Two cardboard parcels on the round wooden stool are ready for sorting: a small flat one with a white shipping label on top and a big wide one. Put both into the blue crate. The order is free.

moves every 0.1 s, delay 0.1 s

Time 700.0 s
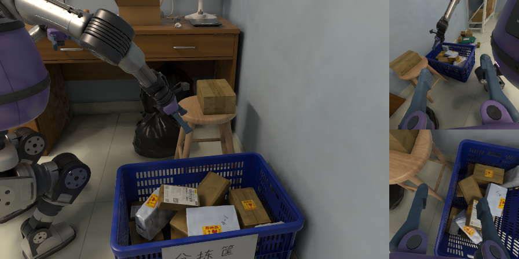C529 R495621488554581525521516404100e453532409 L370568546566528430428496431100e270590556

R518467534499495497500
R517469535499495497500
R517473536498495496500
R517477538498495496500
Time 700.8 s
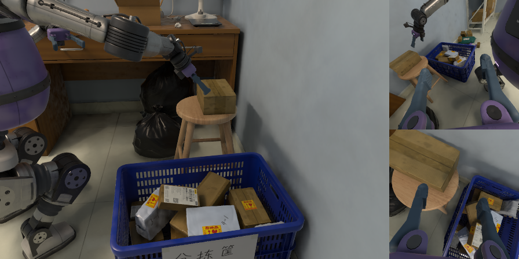C529 R510600519556577530537509407100e458537428 L370568546566528430428496431100e270590556

R518498546499495496500
R518501547499495496500
R517503548499495496500
R516502547498495496500
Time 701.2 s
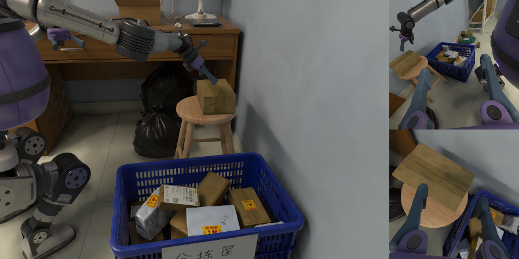C529 R517598539558575532545504411100e459541448 L370568546566528430428496431100e270590556

R513502539499496497500
R510502528500497498500
R506501514500498498500
R502501504
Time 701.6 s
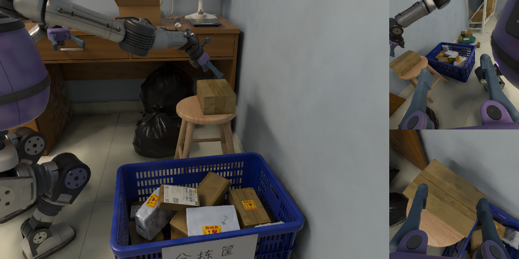C529 R523599558558573535551500414100e456542468 L370568546566528430428496431100e270590556

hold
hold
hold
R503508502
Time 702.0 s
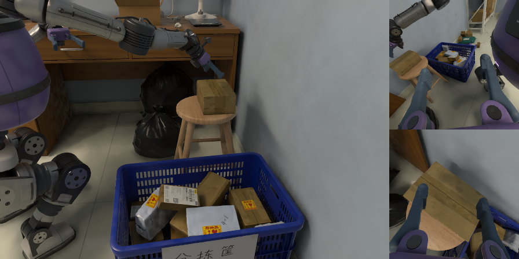C529 R524599558559573535551500414100e456542468 L370568546566528430428496431100e270590556

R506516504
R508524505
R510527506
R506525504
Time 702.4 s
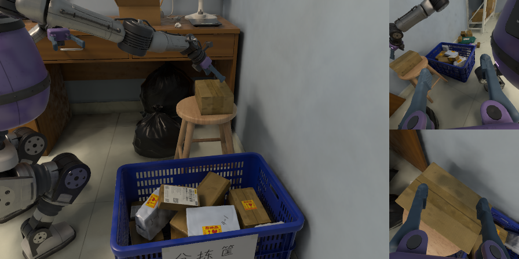C529 R527607560559573535551500414100e451546477 L370568546566528430428496431100e270590556

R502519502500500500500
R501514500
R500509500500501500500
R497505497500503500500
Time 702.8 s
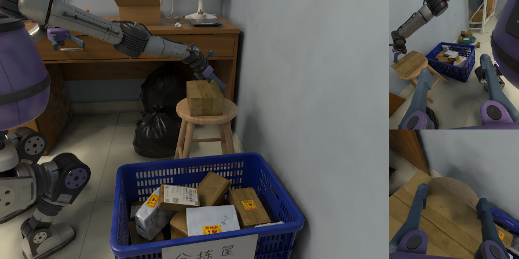C529 R528614560559573535551500414100e448547482 L370568546566528430428496431100e270590556

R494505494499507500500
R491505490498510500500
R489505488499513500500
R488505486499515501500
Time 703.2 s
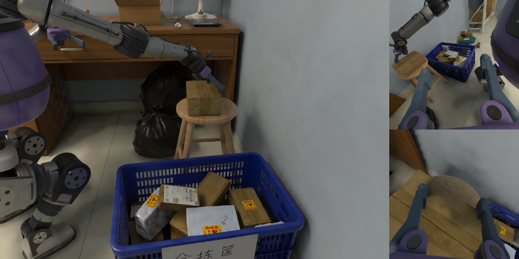C529 R525614558563573529541501409100e449548478 L370568546566528430428496431100e270590556

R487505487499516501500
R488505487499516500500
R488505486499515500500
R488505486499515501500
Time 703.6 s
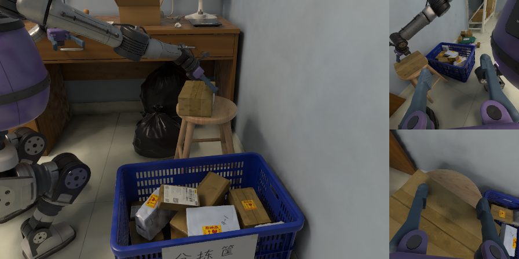C529 R521614554567572516523500403100e450549477 L370568546566528430428496431100e270590556

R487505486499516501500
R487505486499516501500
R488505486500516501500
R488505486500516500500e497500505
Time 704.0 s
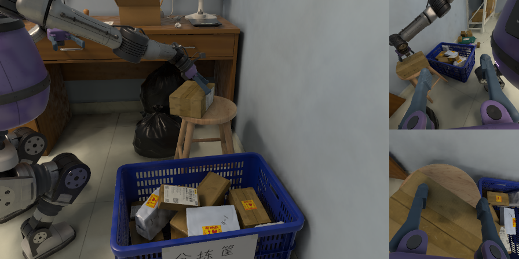C529 R515614548569573502502500400100e449551476 L370568546566528430428496431100e270590556

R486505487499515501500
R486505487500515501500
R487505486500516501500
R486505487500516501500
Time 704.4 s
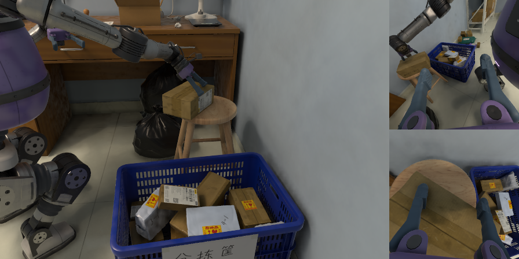C529 R510614542567573485478501402100e448551478 L370568546566528430428496431100e269590556

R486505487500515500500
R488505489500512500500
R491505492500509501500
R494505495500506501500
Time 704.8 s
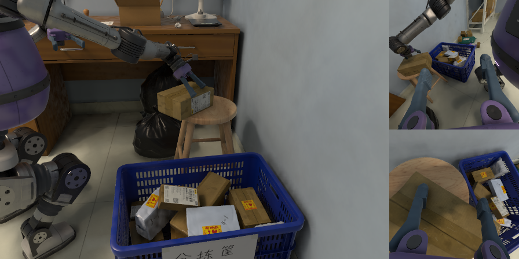C529 R505614538563573473460501408100e446552480 L370568546566528430428496431100e269590556

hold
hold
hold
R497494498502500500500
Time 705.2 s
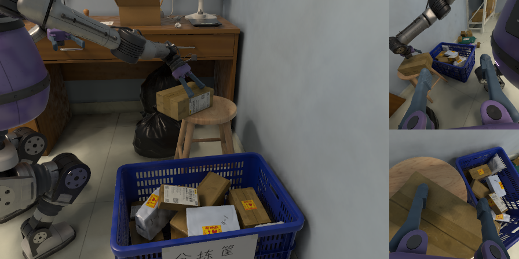C529 R504614537562573471457500410100e446552480 L370568546566528430428496431100e269590556

R495483498506500500500
R491476496510499498500
R484479493513498498500
R479487491515498498500
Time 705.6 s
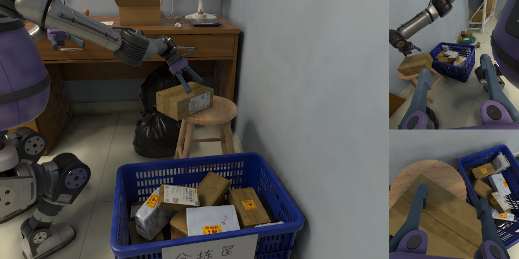C529 R501607536564575480459511410100e450551472 L370568546566528430428496431100e269590556

R476492490517498497500
R474495490517498497500
R474497489516498498500
R476499490516497498500
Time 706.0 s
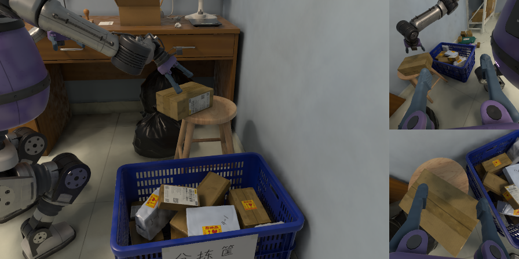C529 R489603531567574504463538415100e454553449 L370568546566528430428496431100e270590556

R477501490517497497500
R477504490517498497500
R477507491517498497500
R478509491516497497500
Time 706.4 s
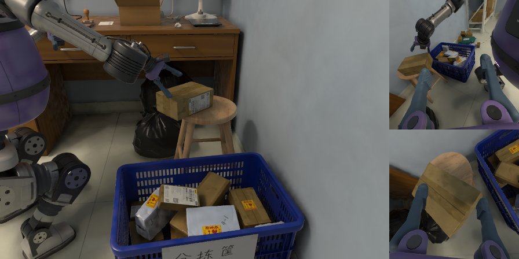C529 R478605527570567525469560427100e452554435 L370568546566528430428496431100e269590556

R478512491516497498500
R479514491517497498500
R481515491517497497500e492503480
R485516493516498497500
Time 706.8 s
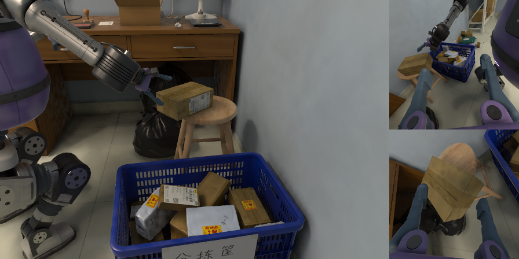C529 R469611522571555544475578443100e449556424 L370568546566528430428496431100e269590556

R489517496516498497500
R492518499517497497500
R496519501517497497500
R501521502517497497500
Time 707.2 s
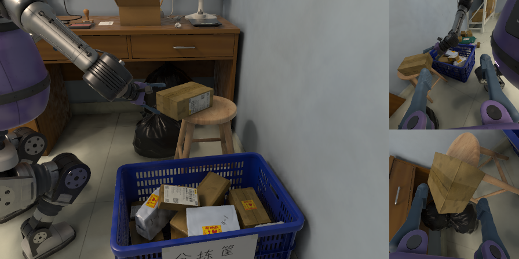C529 R466617522571541558479590461100e445559420 L370568546566528430428496431100e270590556

R503521503517497497500
R502517503514498498500
R501512503510498499500
R501506502
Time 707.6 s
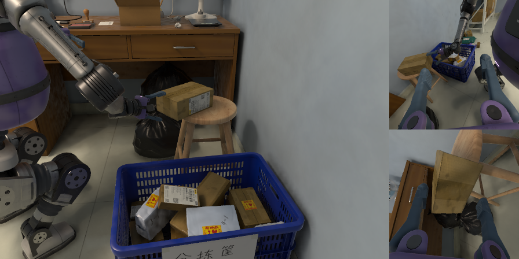C529 R466626523569523568484597483100e438567421 L370568546566528430428496431100e270590556

hold
hold
R504500505
R508501509500501500500
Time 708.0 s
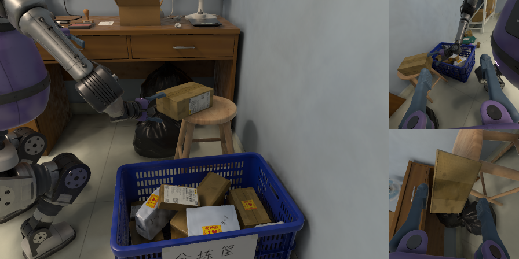C529 R467627524569523569484597484100e438568421 L370568546566528430428496431100e270590556

R510502511
R511503511
R512502512
R511502511
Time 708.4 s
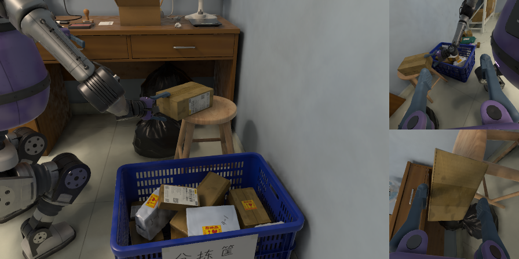C529 R472628529569523568484597484100e438569426 L370568546566528430428496431100e270590556

R509502508
R506501507
hold
R501500501
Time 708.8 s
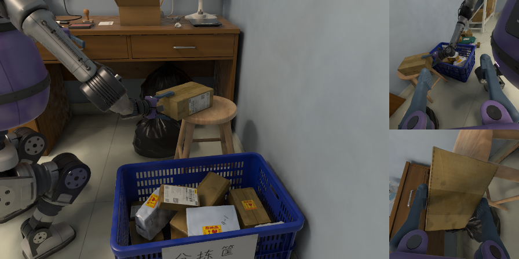C529 R475628532569523568484597484100e438570428 L370568546566528430428496431100e270590556

hold
R500500499500500500491
hold
hold
R500500500
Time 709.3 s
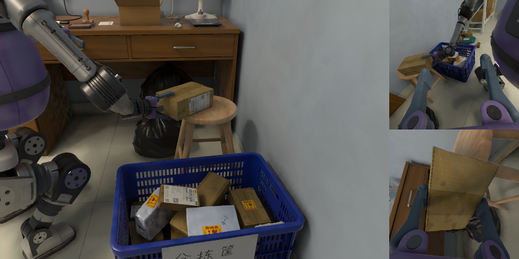C529 R475628532569523568484597484097e438570428 L370568546566528430428496431100e270590556

R500497500
R500492500500500500493
R500485500500500500504
R501479501e508491496
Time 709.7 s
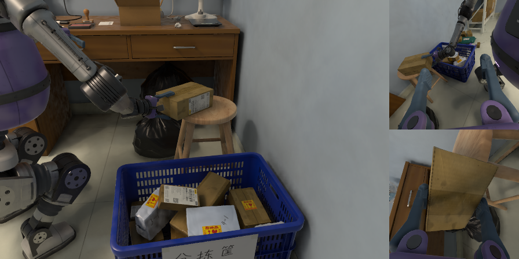C529 R475627532569525568482597483096e440569427 L370568546566528430428496431100e270590556

R501477501
R500481501
R500487500
R500494500502500498500
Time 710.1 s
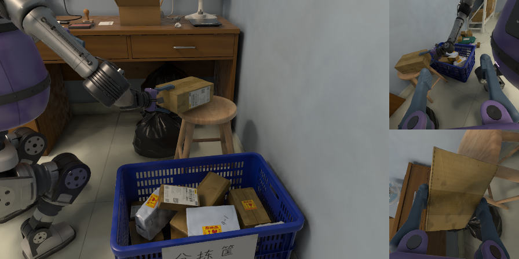C529 R475619532569525568482597483096e442565425 L370568546566528430428496431100e270590556

hold
hold
R500495496501504500500
R500491491500508501500
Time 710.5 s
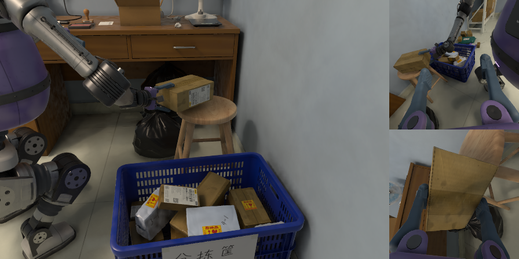C529 R475619532569524568483597483096e442565425 L370568546566528430428496431100e270590556

R500486486500512502500
R500484482499515503500
R499484481498516504500
R499484480498516505500
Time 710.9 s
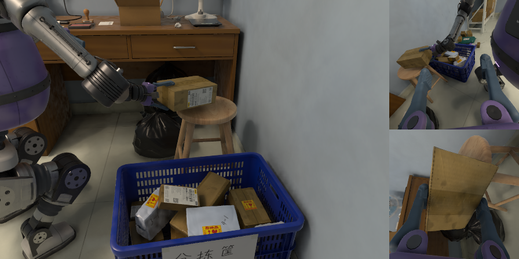C529 R475613525580532551472595484096e442565423 L370568546566528430428496431100e270590556

R499484480499516505500
R499485479499516504500e501499501
R499486478499516504500
R499487477499515505500
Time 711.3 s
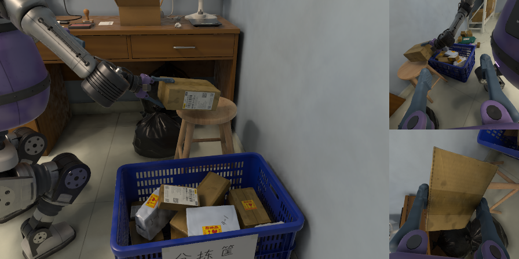C529 R474608517586541531461591488096e442565424 L370568546566528430428496431100e270590556

R498488476500515506500
R498489475500515505500
R497490473501515505500
R497491472501516506500
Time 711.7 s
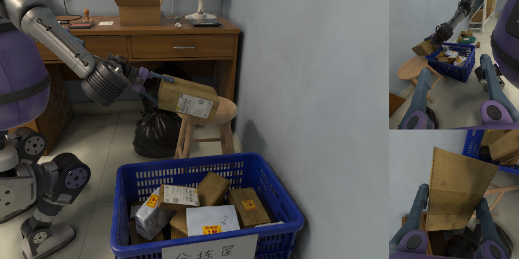C529 R473603506585551509449586498096e442565423 L370568546566528430428496431100e270590556

R498492472501516506500
R497493472502515506500
R497493471502515506500
R497494471502515507500
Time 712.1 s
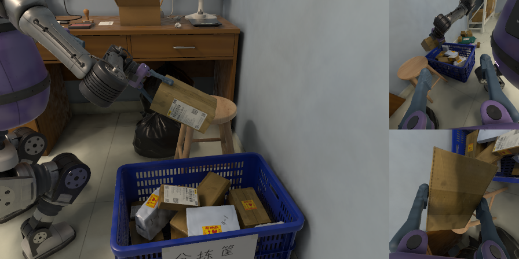C529 R471600492576564489438577515096e441563418 L370568546566528430428496431100e270590556

R497495472502515507500
R496496472503515506500
R496496471503514506500e500488484
R496497471504514506500
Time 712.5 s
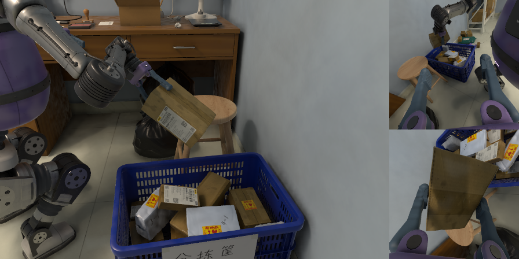C529 R470599479562574476434567533096e441559412 L370568546566528430428496431100e270590556

R497498472504514506500
R496500472505514506500
R496500471505514506500e501473477
R496501471506514506500e502465475
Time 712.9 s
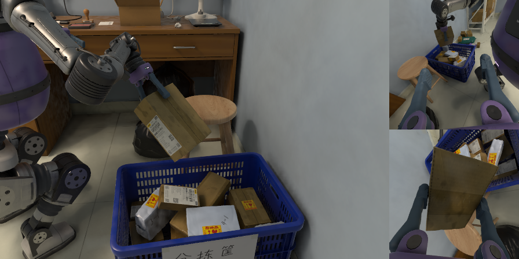C529 R468599468548583471435556551096e439554404 L370568546566528430428496431100e270590556

R496501472506513506500e498466475
R495502472507513507500e489477476
R496502473507513506500e479493476
R496503472507514506500
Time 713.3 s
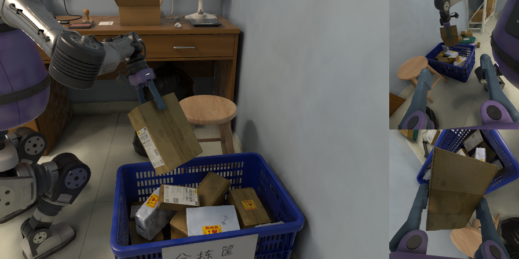C529 R466600455529592474442539572096e434541389 L370568546566528430428496431100e270590556

R497502472507514506500
R497502472507513506500
R497504470508512505500
R498506468509512505500e459518490
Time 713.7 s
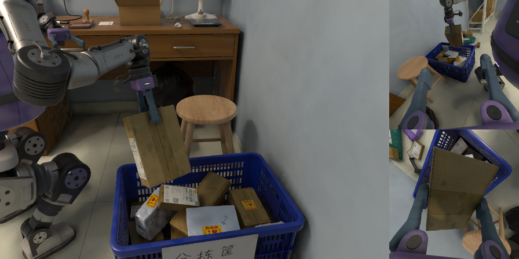C529 R465602442513597482455522586096e416549381 L370568546566528430428496431100e270590556

R499508465510512506500e460516492
R500510463511510506500e462511493
R500512459512509504500
R501514457512508504500
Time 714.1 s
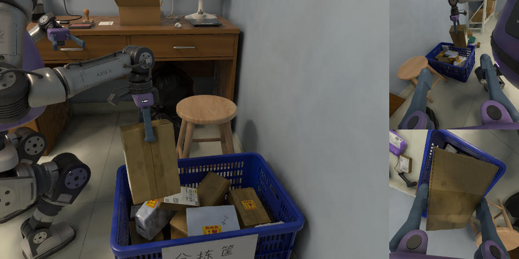C529 R464607426502600499469501595096e398555377 L370568546566528430428496431100e270590556

R501515456513508504500
R501517459513507504500
R500525470508505503500
R499534482504503502500
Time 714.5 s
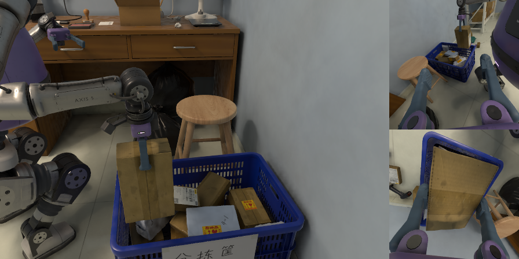C529 R465616408497598521480479596096e389558378 L370568546566528430428496431100e270590556

R497541492
R496544498500501501500
R495545500
R495545500500500501500
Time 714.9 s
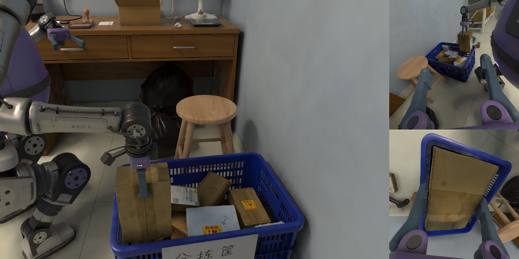C529 R464635405495597523483477596096e389564382 L370568546566528430428496431100e270590556

R496544499
R496544499499500501500
R496541500
R498537500
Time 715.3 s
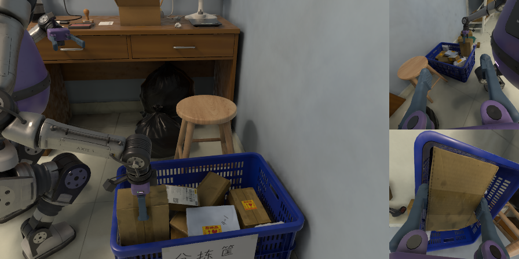C529 R462653404494597522483477596096e391570387 L370568546566528430428496431100e270590556

R499533500
R500530500
R500527499
R500524499
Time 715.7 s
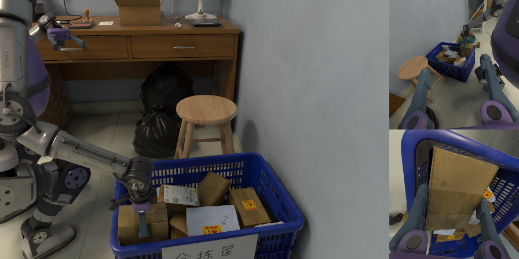C529 R461670405494597522483477596096e395576394 L370568546566528430428496431100e270590556

R500520500500500499500
R500517500
R499513500500500499500
R499509500
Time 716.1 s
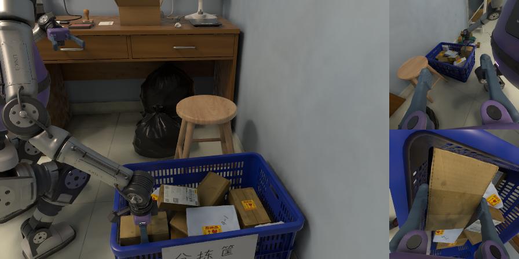C529 R461680404495597522483477596096e399579400 L370568546566528430428496431100e270590556

R500504500
R500500499
hold
hold
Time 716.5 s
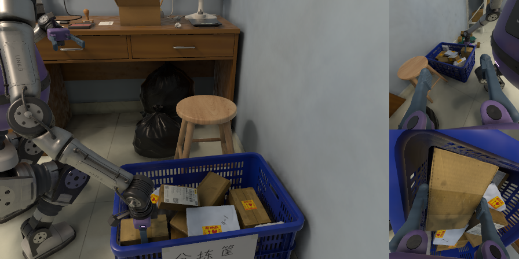C529 R461683404496597522482477596096e400580402 L370568546566528430428496431100e270590556

R500502500499500501510
hold
hold
hold
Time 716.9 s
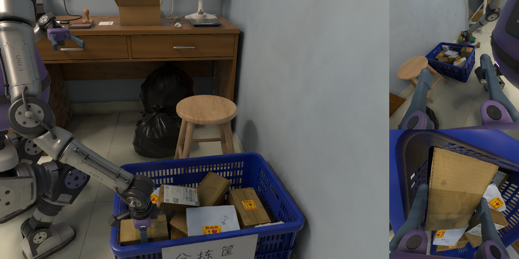C529 R461683404496597522482477596100e401580402 L370568546566528430428496431100e270590556

R500496500
R500490499
R500482498
R500474498
